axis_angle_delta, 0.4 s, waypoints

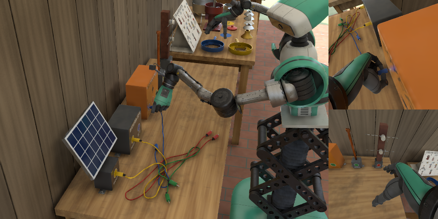R 424 -402 1084, 19 39 -90, 91 -42 1, 96, tips 15 -12 123, 21 106 124, 4 106 125, -13 107 122, -28 104 102. L 656 67 858, 40 -22 -89, 0 -97 24, 2, tips 17 -35 105, 19 -58 107, 7 -45 63, -10 -43 56, -22 -41 51. Base. Camera 278 1527 1807, 18 -83 -53, -98 -22 0

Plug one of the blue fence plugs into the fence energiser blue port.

right position: 0.1 0.0 0.0
left position: 0.7 -0.3 0.2; rotation: -0.43 0.05 0.90 1.1; gripper: 0.0; thumb: 0.5 -2.3 -1.4; index: 0.5 2.3 -1.7; middle: 0.0 0.0 0.0; ring: 0.0 0.0 0.0; little: 0.0 0.0 0.0
base: 0.0 0.0 0.0
